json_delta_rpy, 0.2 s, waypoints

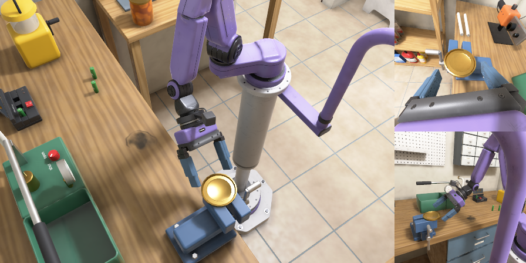R 338 216 142, 10 79 -60, 95 10 30, 94. Camera 572 535 910, -29 -47 -83, -85 53 -1

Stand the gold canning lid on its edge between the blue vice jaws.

{"arm": {"position": {"x": -1.8, "y": -5.0, "z": -2.5}, "rotation": {"roll": 4.3, "pitch": -11.0, "yaw": 4.0}}}
